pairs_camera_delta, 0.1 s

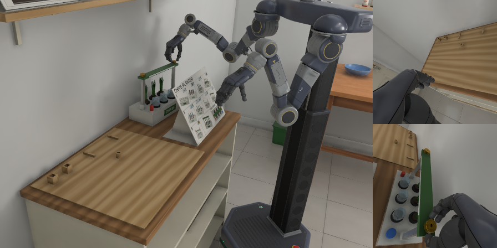R -71 -373 1980, -4 89 45, -83 21 -51, 30, tips 15 24 124, 23 69 125, 6 69 125, -10 40 65, -21 39 58. L 177 -94 1351, -5 89 45, 93 -12 34, 96, tips 15 12 123, 21 -106 124, 4 -106 125, -13 -107 122, -28 -104 102. Base. Camera 835, 5 -89 -45

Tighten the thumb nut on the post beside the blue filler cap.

R: position x=-1 y=-1 z=-1 rotation rx=+1.3 ry=-22.9 rz=-11.2 grip=+1 thumb thumb_x=+0 thumb_y=+0 thumb_z=+0 index index_x=+0 index_y=+0 index_z=+0 middle middle_x=+0 middle_y=+0 middle_z=+0 ring ring_x=+0 ring_y=+0 ring_z=+1 little little_x=+0 little_y=+0 little_z=+1 | L: position x=+0 y=+0 z=+0 rotation rx=-0.1 ry=+0.0 rz=+0.0 | base forward=+0 left=+0 turn_left=+0.0
